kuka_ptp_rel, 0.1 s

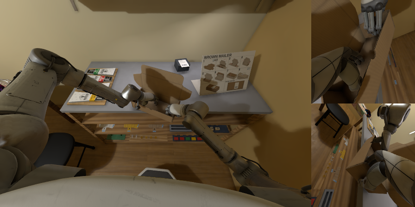R joints 13 26 -39 121 27 -67 -25, 525 -81 854, 34 -7 -94, 30 95 4, 31, tips 15 31 133, 24 80 135, 6 77 134, -11 75 131. L joints 76 47 -119 100 1 -17 81, 596 92 838, 11 4 -99, -51 86 -2, 79, tips 11 -4 134, 26 -100 135, 6 -98 135, -12 -99 131. Torso joints 800. Base. Head 5 53. Camera 126 7 1491, 60 5 -80, 9 -100 0

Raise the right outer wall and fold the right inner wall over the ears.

R: PTP_REL {A1 0.14, A2 0.91, A3 0.51, A4 -0.08, A5 2.40, A6 0.91, A7 -1.16}
R: GRIP(28.0)
R: SET_index({index_x 0.0, index_y -1.6, index_z -0.4})
L: GRIP(77.5)
